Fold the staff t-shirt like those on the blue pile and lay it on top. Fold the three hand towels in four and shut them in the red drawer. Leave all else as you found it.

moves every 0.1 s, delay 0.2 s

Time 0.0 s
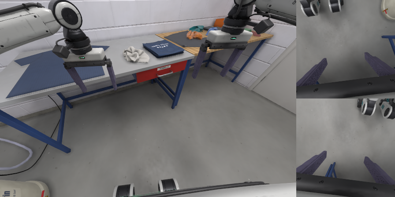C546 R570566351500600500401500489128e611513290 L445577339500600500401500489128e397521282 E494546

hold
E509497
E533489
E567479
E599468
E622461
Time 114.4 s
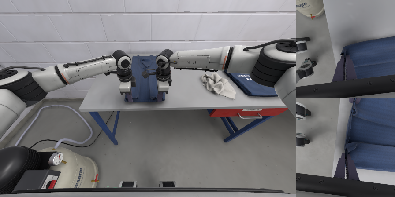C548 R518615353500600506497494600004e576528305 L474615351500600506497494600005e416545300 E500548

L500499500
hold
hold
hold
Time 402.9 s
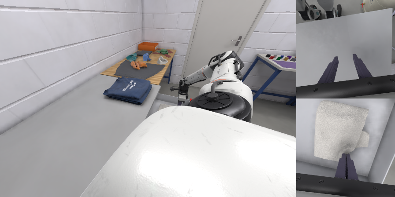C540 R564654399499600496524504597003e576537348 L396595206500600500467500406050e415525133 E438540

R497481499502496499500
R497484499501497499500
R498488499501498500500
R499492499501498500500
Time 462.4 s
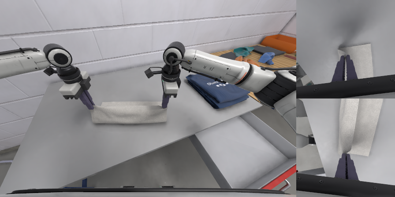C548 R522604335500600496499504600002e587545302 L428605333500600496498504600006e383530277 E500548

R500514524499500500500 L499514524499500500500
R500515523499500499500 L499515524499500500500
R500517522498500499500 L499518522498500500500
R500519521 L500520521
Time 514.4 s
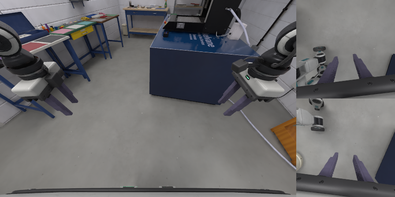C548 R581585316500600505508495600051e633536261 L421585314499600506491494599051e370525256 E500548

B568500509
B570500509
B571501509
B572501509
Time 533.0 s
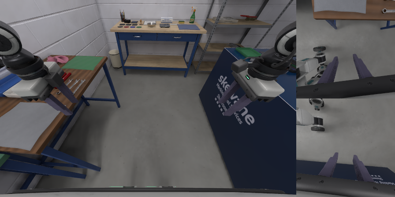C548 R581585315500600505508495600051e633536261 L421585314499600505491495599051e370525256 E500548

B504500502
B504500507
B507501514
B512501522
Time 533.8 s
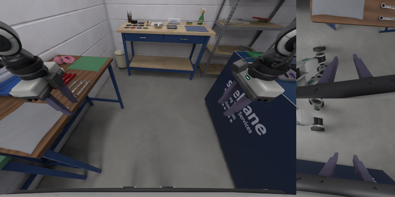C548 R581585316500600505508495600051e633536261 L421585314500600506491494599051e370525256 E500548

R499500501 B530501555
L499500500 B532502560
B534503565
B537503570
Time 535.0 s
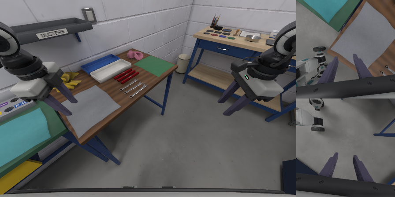C548 R580585316500600505508495600051e632536261 L420585314500600506491494599051e370525255 E500548

B542503580
B541503577
B540503574
B538502571
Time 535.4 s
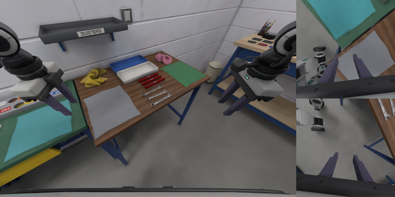C548 R580585316500600505508495600051e632536261 L420585314500600506491494599051e370525255 E500548

B535502567
B533502562
B530502556
B527501550
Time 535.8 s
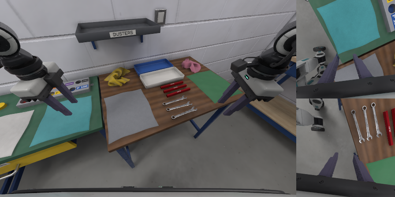C548 R580585316500600505508495600051e631536266 L420585314500600506491494599051e369525254 E500548

B524501544
B520501538
L501500500 B516500531
B513500524
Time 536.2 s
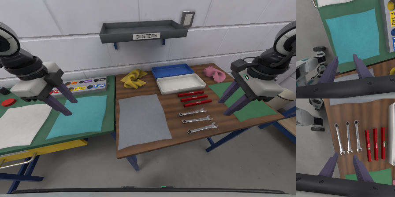C548 R581585316500600505508495600051e632536261 L420585314500600506491494599051e370525255 E500548

R501500499 B509500517
R501500499 L501500501 B505500509
hold
hold
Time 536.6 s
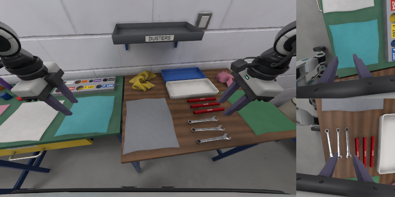C548 R581585316500600505508495600051e632536261 L421585314500600506491494599051e370525255 E500548

hold
hold
hold
B499500501
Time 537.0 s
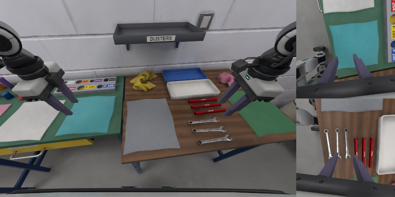C548 R581585316500600505508495600051e633536261 L421585314500600506491494599051e370525256 E500548

B497500506
B494500513
B490500520
B485500526
B482499533
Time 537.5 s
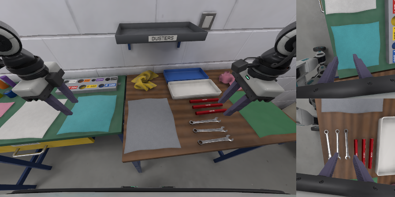C548 R581585315500600505508495600051e632536261 L421585314499600505491495599051e370525254 E500548

R499499500 L499500499 B479499540
B476499546
B472499551
B470498557
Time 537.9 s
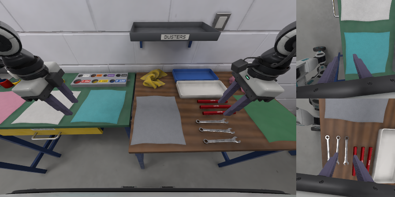C548 R581585316500600505508495600051e632536261 L421585314499600506491494599051e370525256 E500548

L500499499 B467498562
B465498566
R499500500 B463498570
L500500499 B461497574
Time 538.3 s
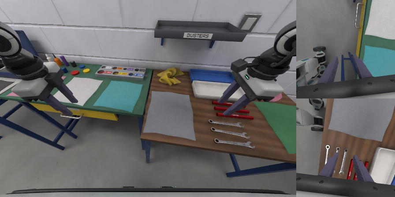C548 R580585316500600505508495600051e632536261 L421585314500600506491494599051e370525255 E500548

B459497577
B458497579
B457497581
B457497583
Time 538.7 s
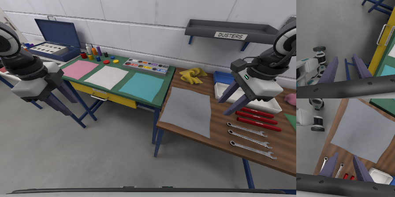C548 R580585316500600505508495600051e632536261 L421585314500600506491494599051e370525255 E500548

B456496583
B456496583
B456497582
B457497581
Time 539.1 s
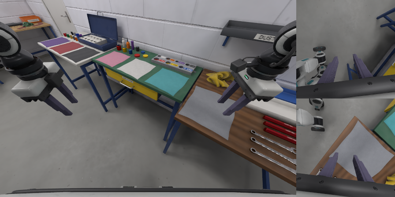C548 R580585316500600505508495600051e632536262 L421585314500600506491494599051e370525255 E500548

B458497579
B460497577
B461497574
B463497571
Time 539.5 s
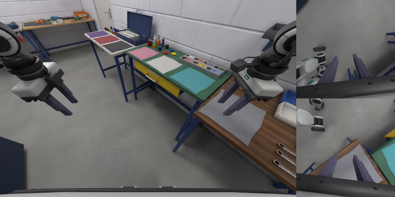C548 R580585316500600505508495600051e632536262 L421585314500600506491494599051e370525255 E500548

B465498567
B467499562
B470499557
B473498552
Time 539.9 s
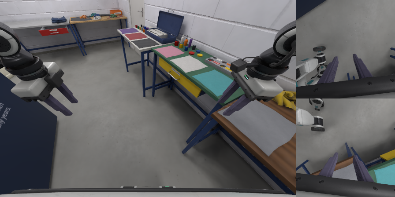C548 R580585316500600505508495600051e631536263 L421585314500600506491494599051e369525251 E500548

R501501500 B476499546
B479499540
L500500501 B482500533
R501500500 B485500527
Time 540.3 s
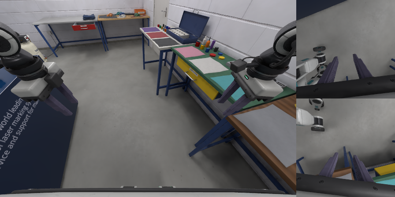C548 R580585316500600505508495600051e632536262 L421585314500600506491494599051e370525255 E500548

B489500520
L501500500 B493500513
R501500500 L501500501 B497500506
B502500503
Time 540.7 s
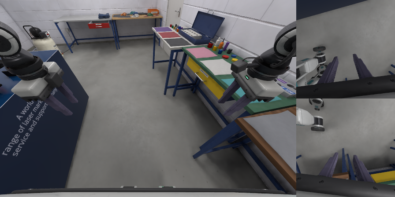C548 R581585316500600505508495600051e633536261 L421585314500600506491494599051e370525256 E500548

B509500502
B518500504
L500501501 B527500506
B534500508
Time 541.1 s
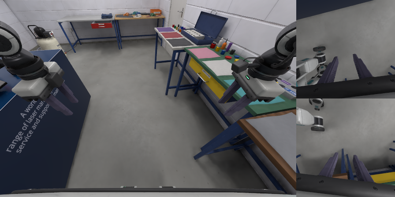C548 R581585316500600506508494600051e633536261 L421585315500600506491494599051e370525256 E500548

B541500509
B548501511
B554501512
B558501513
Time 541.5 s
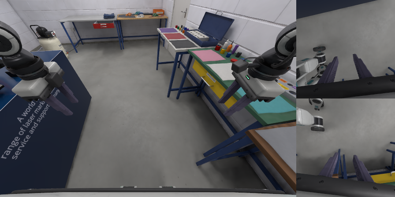C548 R581585316500600506508494600051e632536265 L421585315499600506491494599051e370525259 E500548

B562501514
B566501515
B568501516
B569501516
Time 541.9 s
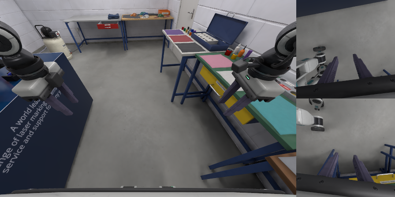C548 R581585316500600505508495600051e632536266 L421585314499600506491494599051e370525259 E500548

B569501516
B569501516
B567501515
B563501514
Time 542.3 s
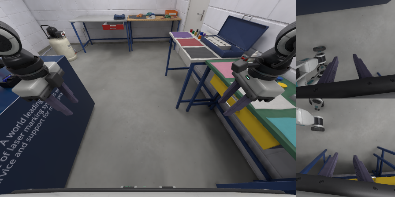C548 R581585316500600505508495600051e633536261 L421585314500600506491494599051e370525256 E500548

B559500514
B555500513
B549500511
B542501509
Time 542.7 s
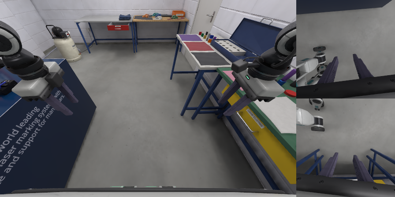C548 R581585315500600505508495600051e632536264 L421585314500600506491494599051e370525258 E500548

B535501508
B528500507
B520500505
B512500503
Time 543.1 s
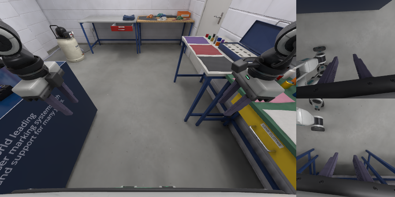C548 R581585315500600505508495600051e633536261 L421585314500600505491495599051e370525256 E500548

hold
B503500500
B505500499
B509500500
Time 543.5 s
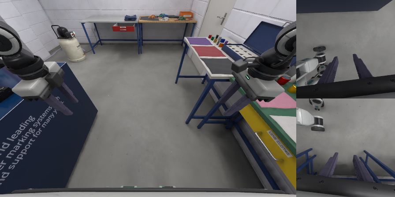C548 R581585315500600505508495600051e633536261 L421585314500600505491495599051e370525256 E500548

B513500500
B517500500
B521500500
B524500500
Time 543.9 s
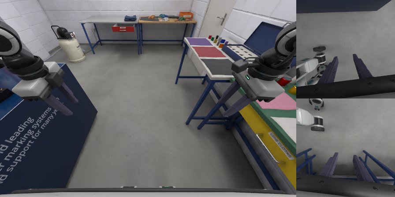C548 R581585316500600505508495600051e633536262 L421585314500600506491494599051e370525257 E500548

B527500500
B530500500
B533500500
B536500500
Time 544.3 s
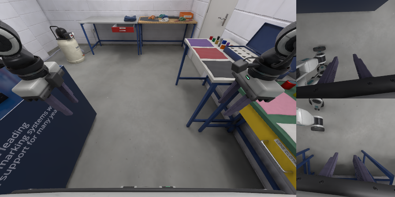C548 R581585316500600505508495600051e633536263 L421585314500600506491494599051e370525258 E500548

B539500500
B542500500
B545500500
B548500500
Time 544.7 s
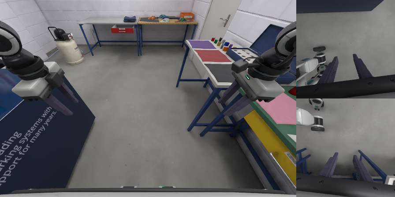C548 R581585316500600505508495600051e633536261 L421585314499600506491494599051e370525256 E500548

B551500500
B554500500
B556500500
B558500500
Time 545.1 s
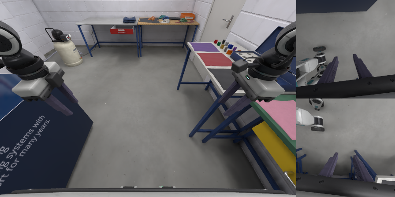C548 R581585316500600505508495600051e633536261 L421585314499600506491494599051e370525256 E500548

B560500500
B562500500
B564500500
B566500499
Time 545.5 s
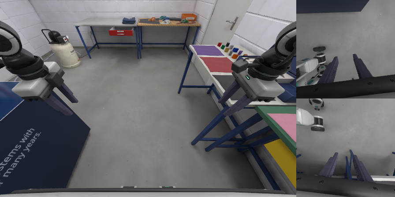C548 R581585316500600505508495600051e633536261 L421585314499600506491494599051e370525256 E500548

B568500499
B569500500
B570500500
B571500500
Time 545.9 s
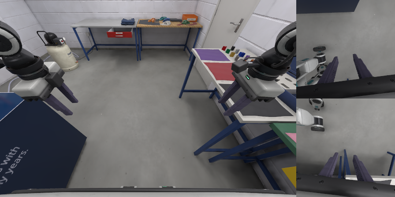C548 R581585316500600505508495600051e633536261 L421585314499600506491494599051e370525256 E500548

B573500500
B574500500
B574500500
B574500500
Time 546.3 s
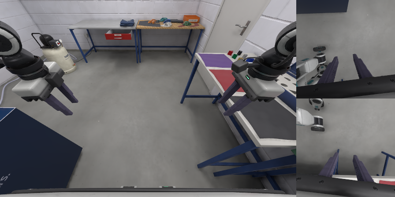C548 R581585316500600505508495600051e633536265 L421585314499600506491494599051e370525260 E500548

B575500500
B575500500
B575500500
B575500500
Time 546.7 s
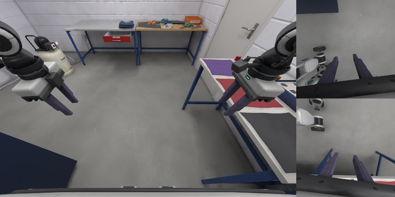C548 R581585316500600505508495600051e633536265 L421585314499600506491494599051e370525260 E500548

B575500500
B575500500
B574500500
B572500500
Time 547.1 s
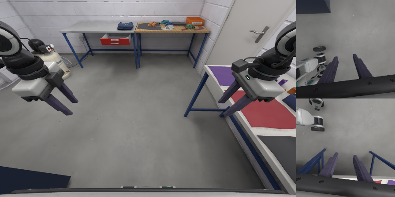C548 R581585315500600505508495600051e633536261 L421585314499600506491494599051e370525256 E500548

B571500499
B571500499
B570500500
B568500500
